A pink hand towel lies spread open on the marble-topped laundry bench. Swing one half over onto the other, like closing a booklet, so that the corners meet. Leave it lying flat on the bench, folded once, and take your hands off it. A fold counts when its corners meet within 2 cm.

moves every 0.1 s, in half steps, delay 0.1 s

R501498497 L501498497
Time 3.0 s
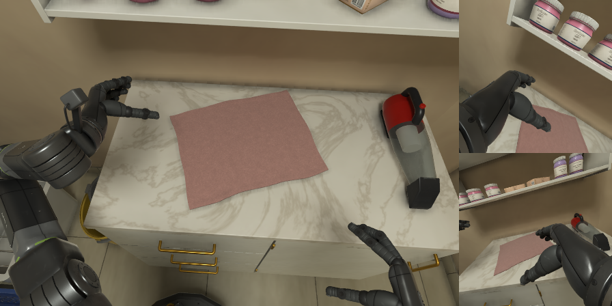C559 R558627270432553551541470586096t515488623i521606624m504606625r487607622l472604602e585669173 L457612349567546558564503423096t515512623i521394624m504394625r487393622l472396602e381638317

Lm500502500
Li498500500m500519499r500511501l500502501
Li496500500m500544485r500542494l502524507
Li495500500m502554462r502563467l506554496
Lm502539457r503549448l507560468
Li498500500m502516471l505536455
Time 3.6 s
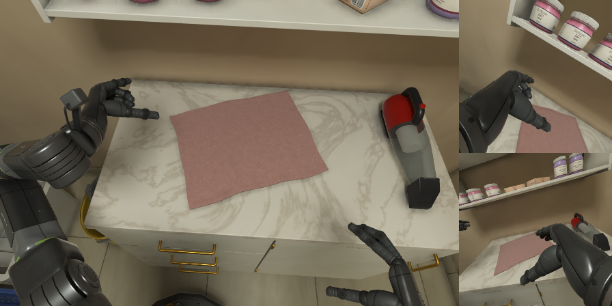C559 R558627270432553551541470586096t515488623i521606624m504606625r487607622l472604602e585669173 L457612349567546558564503423076t515512623i516395624m505449598r489452600l476440605e381638317

Ll501509466
Lm500501494l500499485
Lm500500495r500500498
Rm500498500 Lr500499496l500500497
Ri498500500m500481499r500489501l500498501
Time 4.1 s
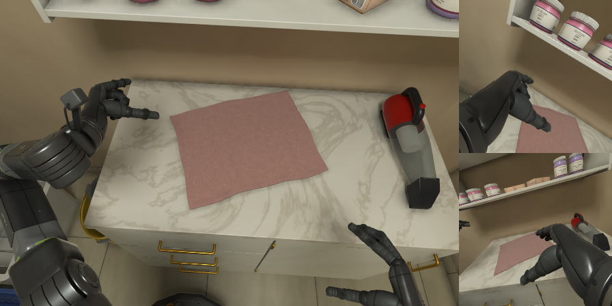C559 R558627270432553551541470586096t515488623i521606624m504606625r487607622l472604602e585669173 L457612349567546558564503423072t515512623i515394624m506457574r490461568l479461560e381638317

Ri496500500m500456485r500458494l502476507 Lr500500498
Ri495500500m502446462r502437467l506446496 Lr500500499
Rm502461457r503451448l507440468
Ri498500500m502484471l505464455
Rl501491466
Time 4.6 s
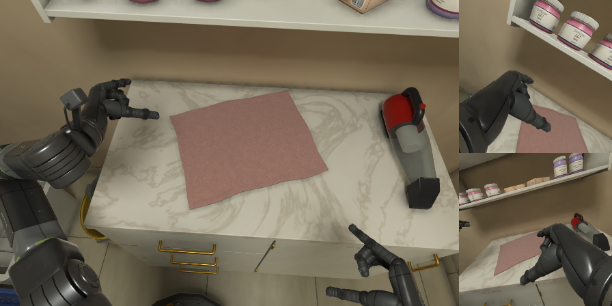C559 R558627270432553551541470586072t515488623i516604624m506545584r490540579l478540585e585669173 L457612349567546558564503423072t515512623i515394624m506457574r490460566l478461559e381638317

Rm500499494l500501485
Ri500499500m500500495r500501495
R488502507t500506502i500494502l500500497 L503504505t500494502i500505502
R467508523497498499500t500511501i500489501 L507514517499500503500t500489502i500511502
R442516540495498498500t500511501i500485501 L513526532496502505500t500489501i500511501
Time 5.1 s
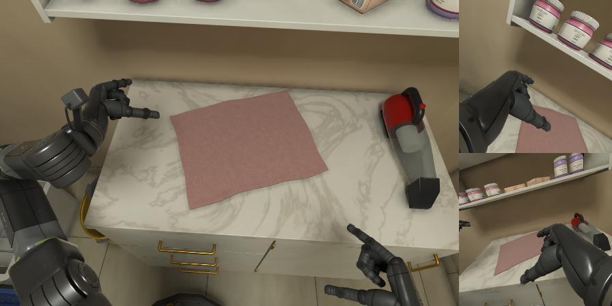C559 R557627271432553551541470586066t515491624i515601625m506543574r490540566l478539560e585669174 L457612349567546558564504423067t515509624i515398625m506457574r490460566l478461559e381638317

R425522554492496498500t500511500i500489500 L514538542494502506500t500489500i500512500
R415528562489496497500t500511500i500490500 L514546547494502506500t500491499i500510499
R413532563489496497500t500511500i500489500 L511552546495504507500t500490500i500511500
R414534560492498498500t500511500i500489500 L510552544495504507500t500489500i500512500
R415538557492498498500t500510500i500496500 L508554544496504505500t500489500i500511500
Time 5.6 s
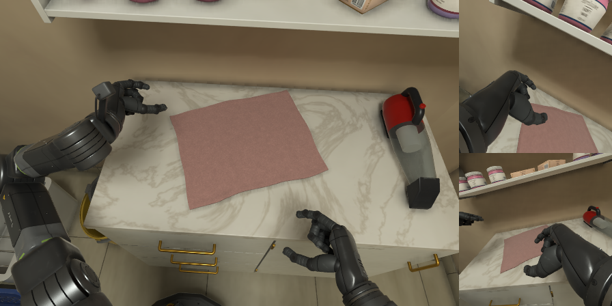C559 R538634285432558544537476590037t515510625i515580626m506543574r490540566l478539559e583669188 L460623360566553554562503421040t515491625i515417625m506457574r490460566l478461559e382645317

R415540557492496498500t500499500i500498500e470512575 L505558543496504505500t500490500i500505500
R418544558491496496500t501509499i501487498m500500499r500500499l501501499e464512576 L504560541495506507500t500501500
R418546558492496498500t500501500i500498500m500500501r500501500l501500500 L502562542495506507500t500491498i501513498m500500499r500499498l501499499
R420548557492498498500t500504499i500497499m500500501 L501564540495506507500t500499500i500502500m500500501r500499500l501500500
R420552555490498499500t499499500i499505500r500500501l500500501e474488557 L499568539494506506500t500493499i500506499m500499500e495542482
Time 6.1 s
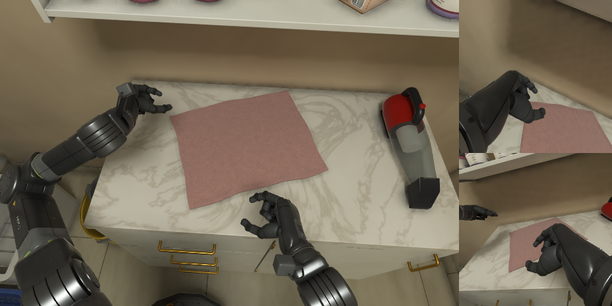C559 R515647301432563537534483593025t516518624i516572625m506543575r490541566l479539559e574671209 L461641372565559547558502418019t515479624i516432625m506457574r490459565l479461559e382658314

R420554555489496497500e474486557 L497568540495508507500t500501501i499495501m500500501r500500501l500500501e494538481
R424556553491496496500 L495570541495508507500e493536479
R426560552491496496500 L494572540495510507500e496534480
R427564551489496497500 L494576540495510507500t500501500
R429568550489496497500 L492582541493512508500
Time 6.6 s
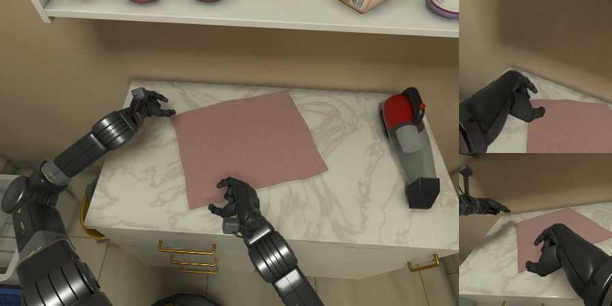C559 R498660313432568529530489595026t515518624i515575625m506543575r490540567l479539560e567670220 L460657382564565540552502414023t515480625i515427626m506457575r490459566l479461560e381665310

R438566545489496497500e464488542 L491576539495512507500
R447560536492498498500e482466535 L492568532495512507500
R462550527492498498500e495458528 L493554524497510506500
R473540517495498498500e495464523 L493544517497508506500
R485526510e495476516 L495528512497504504500
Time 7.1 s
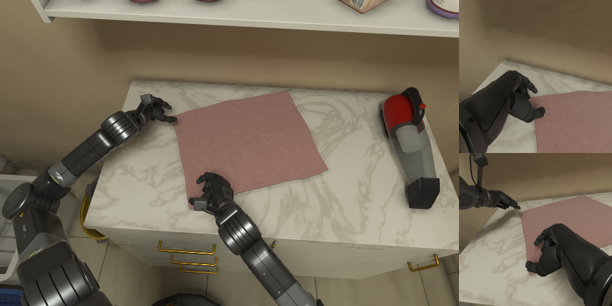C559 R484676322433571521527497596026t515518624i515575625m506543575r490540567l479539560e559667230 L458675390564571530543500410023t515480625i515427626m506457575r490459566l479461560e380670307

R493510504499500498500
hold
L501496497
hold
hold
hold
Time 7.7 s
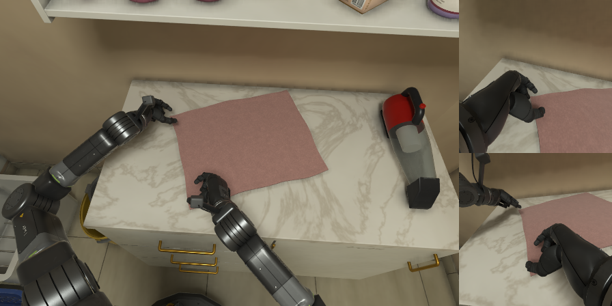C559 R483678324434572520527498596026t515518624i515575625m506543575r490540567l479539560e559663231 L458678391563572529542500409023t515480625i515427626m506457575r490459566l479461560e380670307

R500496496 L500494496
L500492496
hold
L501496497
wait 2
R503516496e504496500 L502516499
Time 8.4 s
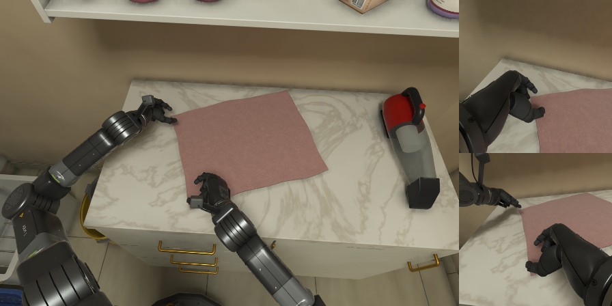C559 R483678323434572520527498596026t515518624i515575625m506543575r490540567l479539560e559663231 L458678391563572529542500409023t515480625i515427626m506457575r490459566l479461560e380670307

R504534495e510492497 L502534499
R505544497e512488496 L500546500
R504540498e506488499 L500540500
R501532497e502494499 L501532497
R501522497 L501520497
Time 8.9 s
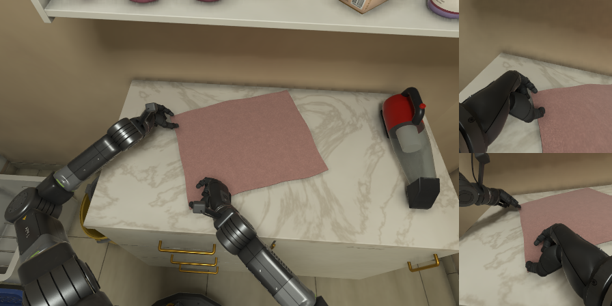C559 R483686323434572520527498596026t515518624i515575625m506543575r490540567l479539560e561661230 L458686392563572529542500409023t515480625i515427626m506457575r490459566l479461560e381673305

R501510497 L500510496
hold
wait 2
R499502498 L499500498
R499506498 L500504500t499500500
hold
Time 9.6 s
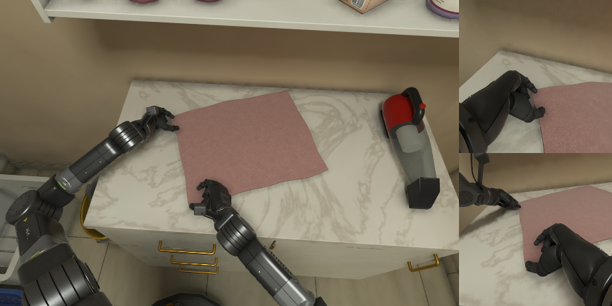C559 R484689323434572520527498596026t515518624i515575625m506543575r490540567l479539560e561662230 L458689391563572529542500409023t516480625i515427626m506457575r490459566l479461560e381675304

Ri500501501
hold
Rt498499500 L501502497i499499500
Rt497499500
Rt498505500i499494500 Lt499494500i500505500
R500504500 L501502497
Ri500493499 Li500506500
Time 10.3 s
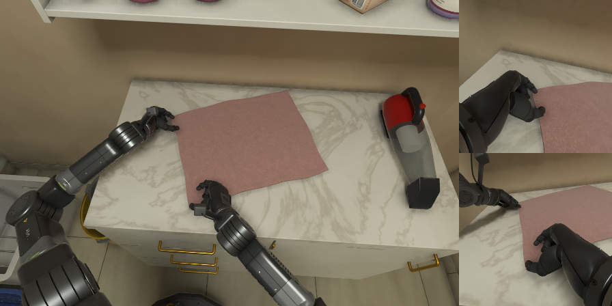C559 R484689323434572520527498596024t516520624i515574626m506543575r490540567l479539560e561662230 L458689391563572529542500409020t516478625i515429626m506457575r490459566l479461560e381675303

R501504502t499504500i500492499 L503502496t499494500i500506500
R501504502t498504500 Li500506500
R501504502t498504500 L502502495t499494499i500507499
R501504502t498504500i500494500 Lt499493499i500507499
R501504502t498505500 L503502496i500506500
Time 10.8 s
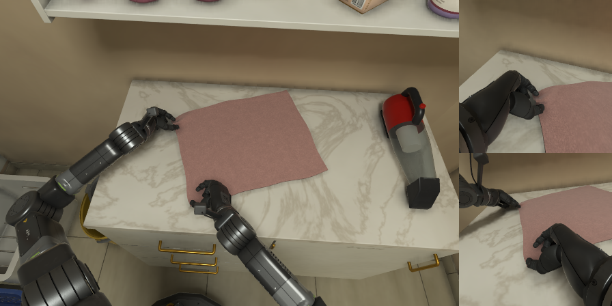C559 R484689324434572520527498596016t517525625i515568626m506543575r490540567l479539560e561662230 L458689391563572529542500409010t517472625i516438625m506457575r490459566l479461560e381675303

R501504502t498505500i500494500
R501504502t498505500i500492500 L503500496t498494500i500505500
Rt498505499i500492499 Li501506500
Rt498506500i501490499 L501502497t499493500i501506500
R501504497498500501500i500496499 Lt499496499i501507499
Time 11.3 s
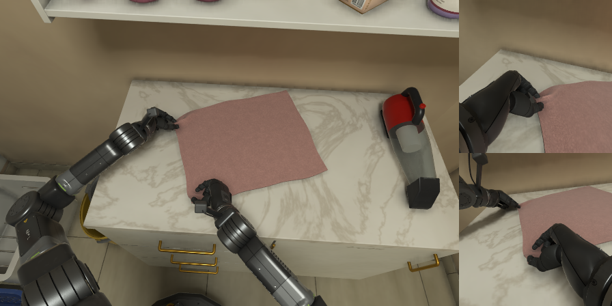C559 R484689325434572521527497596005t516532625i516561627m506543575r490540567l479539560e561662231 L458689390563572529542500409003t516468626i516444627m506457575r490459566l479461560e381675303

Rt498504500 Li501508498
Rt498506500 Lt499487496i501512496m500500499
Rt498506499 Lt501471489i504526488m500500497r500500497l500500498
R501498497t498506499 L499494498t503459481i507535479
R495488496t498507499e501482506 L496484497t504457477i508538475m500500497r500500497l501500497
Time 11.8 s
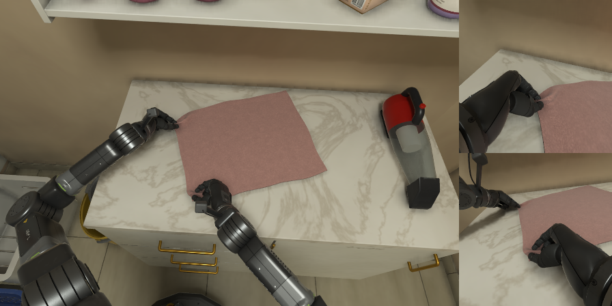C559 R484689325433572520527498596000t516539625i515561626m506544575r490540567l479539560e561662231 L458689390563572529542500409000t517465625i517450625m506457572r490459564l479461558e381675303

R484474491t499505500e502464512 L482470492m500500497r500500497
R463460482t500505500e494462519 L464458483i508538475m500500497l501499497
R448460476 L449460478m500500497r500500497
R443468474t500505498i501492498m500500499r500500499 L445468475m500500497r500500497l500500498
R449482478t502519491i504477491m500500497r500500497l500500498 L449482478m500500497l500500498
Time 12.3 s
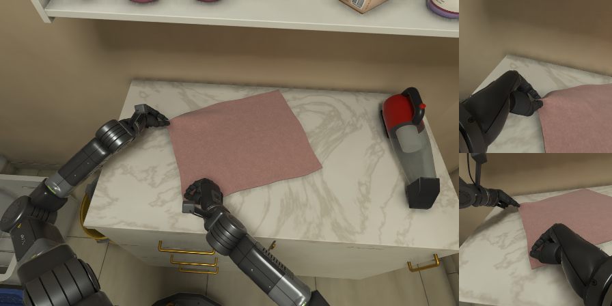C559 R476682322433572520527498596000t515545625i516559626m506544575r490540567l479539560e560656233 L451682387563572529542500409000t517464625i517449625m506457568r490459560l479460554e378675300

R458490482t504532481i507466481 L458488482m500500497r499499497l500500498e483510468
R470494487t506535478i507464478m500500497r500500497l501500497 L470492487m500500497l500499498
Rt506534479m500500497r500500497 Lm500499498
Rt507529482i506468481m500500497r500500497l501501497 Lr500499499l500499499
R501498497t507521488i505475487m500500497r500500497 Lm500499499l500499499
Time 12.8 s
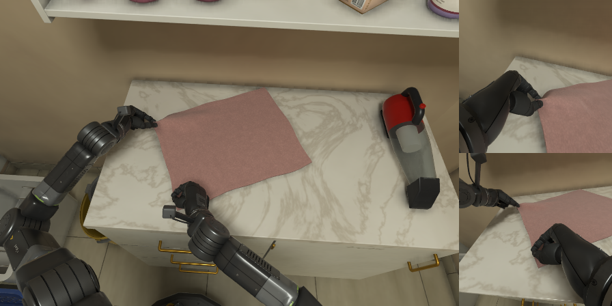C559 R469681319433572520527498596000t511549622i517555625m506544570r490540562l479539556e556657236 L443680384563572529542500409000t517464625i517449625m506456564r490459557l479459552e375678293

Rt506513493i504484493m500500497r500500497l500500498 Lr500499499
Rt504505497i502492497m500500497r500500497l500500498 Lr500499499
Rt502497500i498501500m500500497l500500498
R503500501t502491502i496506502m500500499
R508502502t503481503i498513503m500500503r500500502l500500502
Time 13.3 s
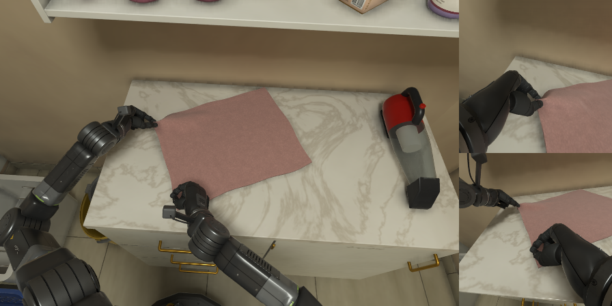C559 R469681319433572520527498596000t510547621i519554625m506544566r491540558l479540553e556657236 L443680384563572529542500409000t517464625i517449625m506455563r490457556l478458551e375678293

R512504505t504471502i499521502m500499507r499501505l500499503
R515504506t501474501i498520501m500499507r500500505l500499506
R514504508i498512499m500500505r500500503
R514504508t500494500r500500502
R514504508t501499500r500500502
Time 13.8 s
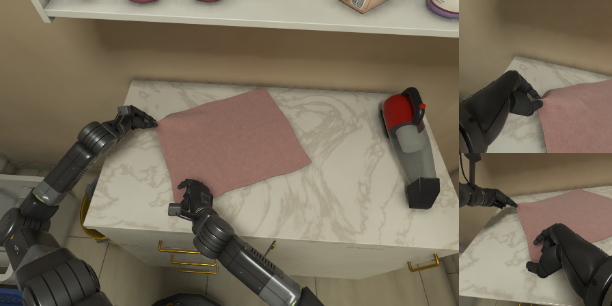C559 R471682321433572520527498596028t514517623i516577626m506543574r490540563l479539559e557657236 L443680384563572529542500409000t517464625i517449625m506455563r490457556l478458551e375678293

R515504506i499500500r500500502l500500501
R515504506
R515504506t500501501
R512502505i500499500
Ri500498499
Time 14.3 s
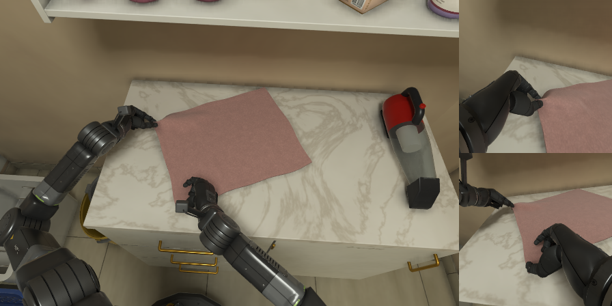C559 R475683323433572520527498596029t515517624i515577626m506543574r490540565l478539560e558657235 L443680384563572529542500409000t517464625i517449625m506455563r490457556l478458551e375678293

hold
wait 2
R500508500
R501520502
R501526502
R501522502
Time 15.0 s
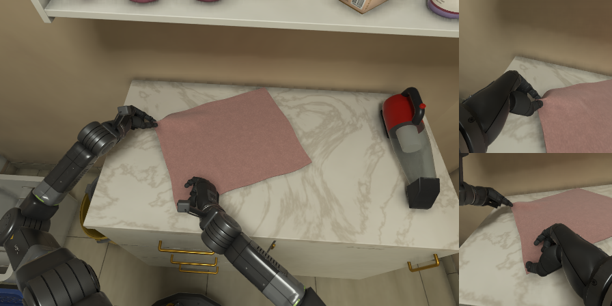C559 R475686323433572520527498596027t515517624i515575625m506543574r490540565l478539560e558658235 L443680384563572529542500409000t517464625i517449625m506455563r490457556l478458551e375678293

R500516500
R501512497
R501506497t500501500
hold
hold
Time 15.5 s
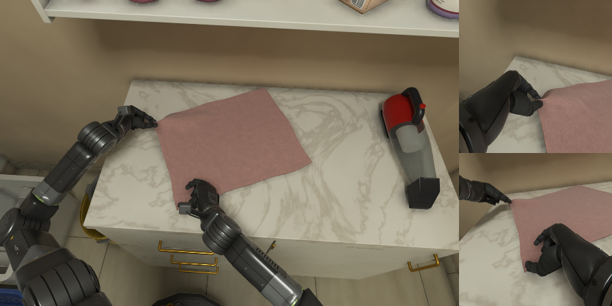C559 R475689324433572520527498596027t517518624i515576625m506543574r490540565l478539560e557660234 L443680384563572529542500409000t517464625i517449625m506455563r490457556l478458551e375678293

Rt498500500
R502504499t498505500i500496500
hold
R501504502
R502504504t498505500i500496500
hold
R503504501t497505500i499496500
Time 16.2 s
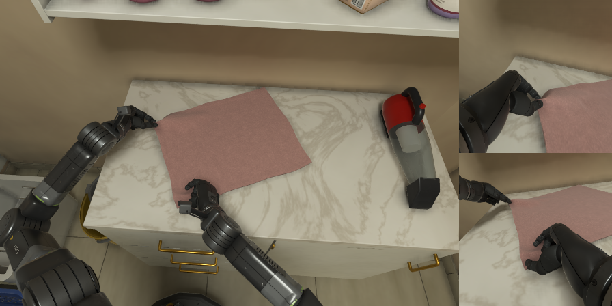C559 R475689324433572520527498596021t517522625i516572625m506543574r490540565l478539560e557660235 L443680384563572529542500409000t517464625i517449625m506455563r490457556l478458551e375678293

R501504502t497505500i499496500
R502504504t497505500i499495500
Rt498506500i500495500
R503504501t497506499i500494500
Rt497506499i500494500
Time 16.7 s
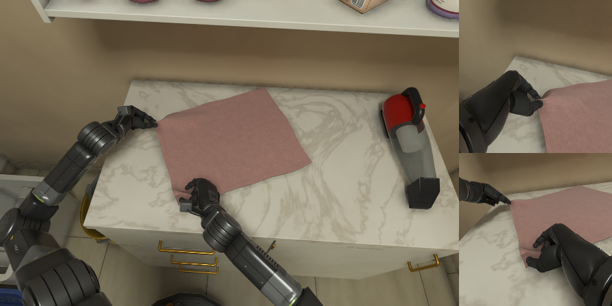C559 R475689325433572520527498596012t518528625i515568626m506543574r490540565l478539560e557660235 L443680384563572529542500409000t517464625i517449625m506455563r490457556l478458551e375678293

Rt497506500i500493500
Rt498504500i501493500
Rt498505500i501492500
Rt498506499i501492499
Ri501491499
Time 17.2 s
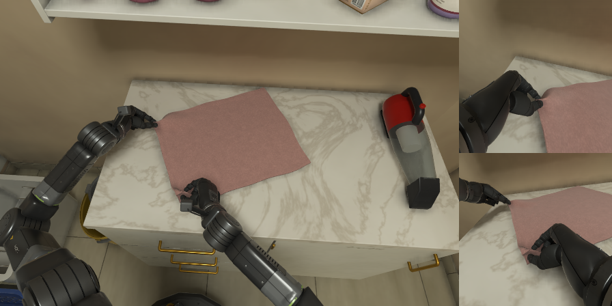C559 R476689325433572520527498596002t517535625i516560627m506543574r490540565l478539560e557659235 L443680384563572529542500409000t517464625i517449625m506455563r490457556l478458551e375678293

R501500497t498505499i501491498
R499492498t498506500i500496499
R494480494
R489464488t500516494i503480493m500500499r500500499l501500499
R482460480t503529485i507465483m500500497r500500497l501500497
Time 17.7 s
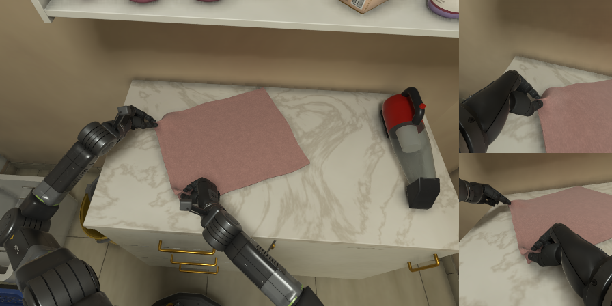C559 R475688325433572520527498596000t516539626i516557627m506543574r490540565l478539560e557659235 L443680384563572529542500409000t517464625i517449625m506455563r490457556l478458551e375678293

R478464476t505540476i510455472
R475476475m500500497r500500497l501500497
R479484477m500500497r500500497l501500497
R483492482m500500497
Rm500500497r500500497l500500498
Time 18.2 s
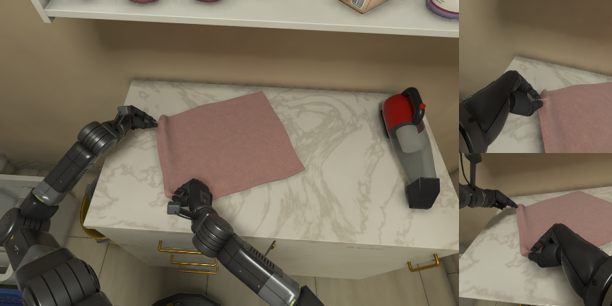C559 R470681321433572520527498596000t516538625i516554626m506544570r491540561l480539556e557656236 L443680384563572529542500409000t517464625i517449625m506455563r490457556l478458551e375678293

Rm500500497l500500498
Rm500500497r499501498l500501498
Rm500500497r499501498
Rm500500497l500501499
R504494498m500501498r500501499l500501499 L502494499500502500500
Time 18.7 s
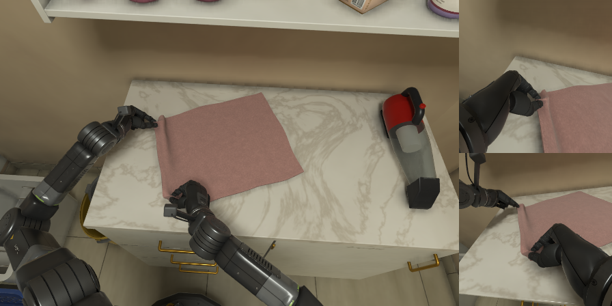C559 R469681320433572520527498596000t516538625i516554626m506544565r490540557l479540552e556656236 L443680384563572529542500409000t517464625i517449625m506455563r490457556l478458551e375678293

R517478502500504500500e508464502 L516478505
R534458509500508500500m500501499r500502499l500501499e518444499 L536456512502504499500
R559440516501514502500e527424495 L563436523503506496500
R576434523499518503500e529426487 L580430530503508496500
R590434528501520502500e529436482 L592430535502508495500
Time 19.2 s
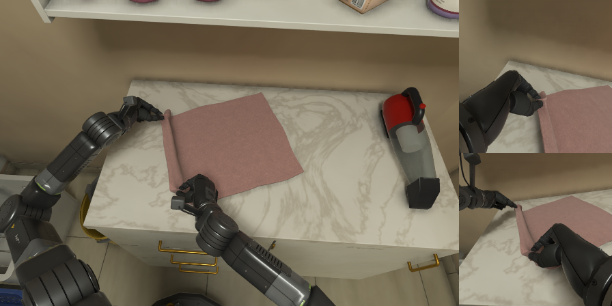C559 R479671323435571526535498594000t516539625i516554626m506545562r490542556l478541551e562643235 L454670388566571527538500408000t517464625i517449625m506455563r490457556l478458551e377668304

R593442529501520502500e525458479 L597440536503508496500
R589458527501520502500e522476481 L592456536501508497500
R584468525501518502500e518484483 L585464536503506496500
R586478524501518502500 L581474536502506495500e551304540
R594484526501518502500 L592482539502506495500e586324537
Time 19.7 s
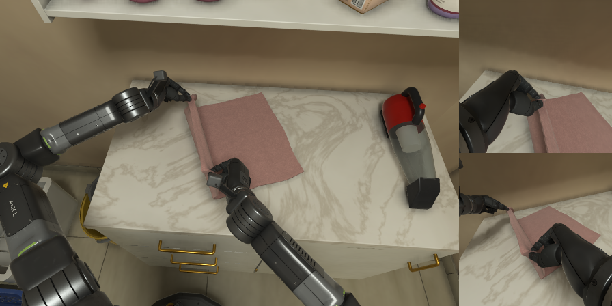C559 R501661331439570536550499587000t516539625i516554626m506545562r490542556l478541551e567637230 L476659398569568524533500405000t517464625i517449625m506455563r490457556l478458551e385629319

R605494530501520502500 L607494542500508496500
R608506530501522502500 L614508543502508495500
R608518530501522502500 L612522544502510495500
R602528529501522502500 L605534543502508495500
R598542526501522502500 L599544544502508495500
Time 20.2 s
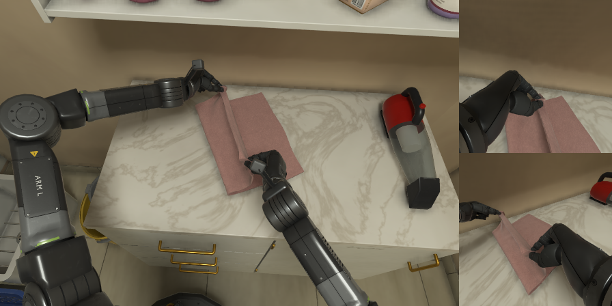C559 R524662339444569546563499578000t515540624i516555626m506545562r490542556l478541551e570638227 L500661408573566519526499403000t517464625i517449625m506455563r490457556l478458551e408610327

R594554522501522502500 L593556541502508495500
R586560520501522502500 L582564538503508496500i509538475
R569560515500518500500 L565564531503506496500t504458477
R549552507500514500500 L543556525503502496500
R533540502500512500500 L526542518503500496500
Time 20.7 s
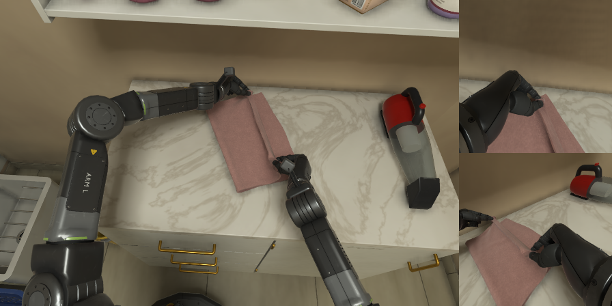C559 R544676346451567555574500567000t515540624i516555627m506545562r490542556l478541551e570645226 L522675416576563514519499402000t517464625i517449625m506455563r490457556l478458551e435616334

R520528498 L511528512502500499500
R511514494
hold
hold
hold
hold
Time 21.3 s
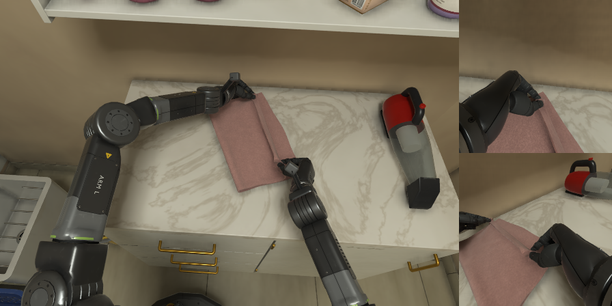C559 R548680347453567557577500564000t515540624i516555627m506545562r490542556l478541551e570648226 L525680418577562513517500402000t517464625i517449625m506455563r490457556l478458551e441622335

hold
hold
R501500493
hold
hold
hold
hold
hold
R501500493
hold
hold
hold
hold
hold
hold
hold
hold
hold
hold
hold
hold
hold
hold
hold
hold
hold
hold
hold
hold
hold
hold
hold
Rt506538478
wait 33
Li509538475
hold
hold
Ri509456473 Lt504459478
Rt504527486i506467483m500500502r500500501l500500501 Lt502469486i506527485m500500502r500500501l500500501
Rt501497499i501496497m500499507r500499504l501499503 Lt499499498i500498499m500500506r500503503l501503503
Rt500469501i498527500m500500508r500498508l501498507 Lt498526500i499473501r500502506l501502505
Rt500463500i498534498m500500506l500499504 Lt498530499i499466501m500501508l501502507
R497498495500500500500t500468499i498533498m500501503r500499504 Lt499527500i499466500m500502505r500500503
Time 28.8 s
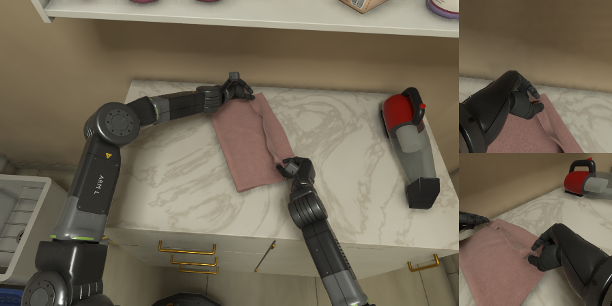C559 R548681347453567557577500563018t515524625i516569627m506544570r490541562l479540556e570649226 L524680419577562514518500402018t516478625i516435626m506455569r490460561l479461555e441622335

Rt500487499i500513499m500499504r500500502l500500502 Lt499512499i499483499m500501504r500500502l500500503
Rt500498500i500502500r500500502l500500502 Lt500503500r500500502
Li500499500r500500502
Ri500499500l500500501 Lr500500502
Lr500500502
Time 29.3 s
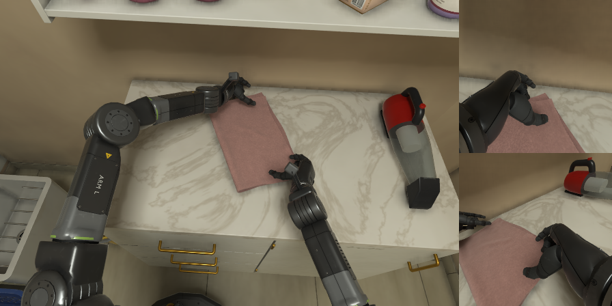C559 R548681347453567557577500563048t515504624i515589625m506543574r490540566l478540558e570649226 L524680419577562514518500402048t515496625i515410626m506457574r490460564l479461559e441622335

hold
Rl501499501
R499484494 L497484495
R500468491 L495468491
R501440477 L487440480
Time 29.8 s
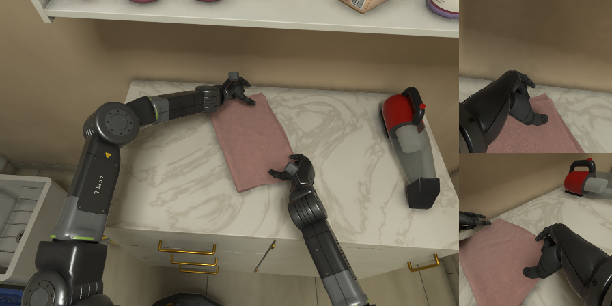C559 R548679347453567557577500563047t515504624i515589625m506543574r490540566l479539560e570648226 L524679419577562514518500402048t515496625i515411626m506457574r490460566l479461559e441621335

R500420459 L473420467
R502410440 L457410455e432438484
R504418427 L448418446e419448480
R507430417 L440432439e406464478
R509442411 L436444437e400478475
